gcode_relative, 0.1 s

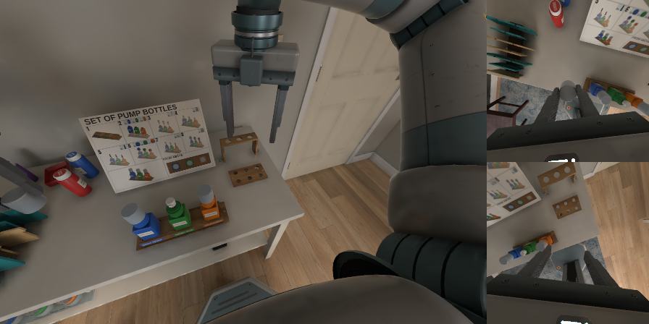R 424 -137 1158, 0 -1 -100, -50 -87 0, 84. L 468 361 1083, 1 1 -100, 41 -91 -1, 42. Base. Camera 152 -24 1384, 64 -22 -74, -32 -95 1

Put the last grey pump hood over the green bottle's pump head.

T2 G91 G1 X-6.9 Y-22.5 Z2.1 A0.0 B0.0 C0.0 S37.9
